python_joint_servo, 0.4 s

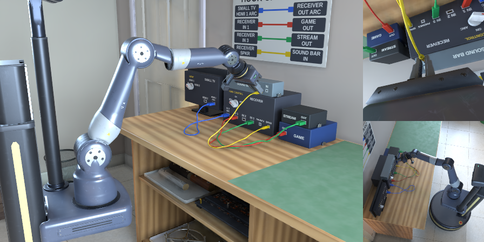R joints 1 33 57 15 43 -20, 734 25 197, 74 16 -65, -21 98 0, 11. Torso joints 275. Base. Camera -114 -1179 478, 38 89 -27, 92 -40 -1
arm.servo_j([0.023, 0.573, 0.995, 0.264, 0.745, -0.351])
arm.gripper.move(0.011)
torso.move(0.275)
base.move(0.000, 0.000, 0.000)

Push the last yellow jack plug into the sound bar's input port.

arm.servo_j([0.026, 0.600, 0.945, 0.261, 0.768, -0.346])
arm.gripper.move(0.000)
